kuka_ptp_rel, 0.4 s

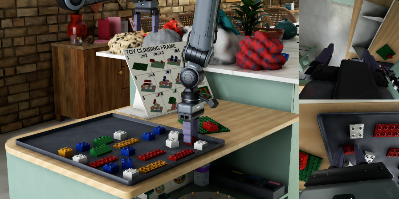R joints 36 55 -118 80 -12 -18 9, 185 -417 26, 0 0 -100, -98 -18 0, 33. L joints 23 -6 -13 82 1 -105 13, 546 118 326, 0 0 -100, 0 -100 0, 94. Torso joints 683. Base. Camera -1076 -1389 540, 72 66 -24, 68 -74 0

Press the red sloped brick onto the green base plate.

R: PTP_REL {A1 0.71, A2 1.38, A3 0.09, A4 2.05, A5 -0.55, A6 -0.73, A7 -0.27}
R: GRIP(20.5)
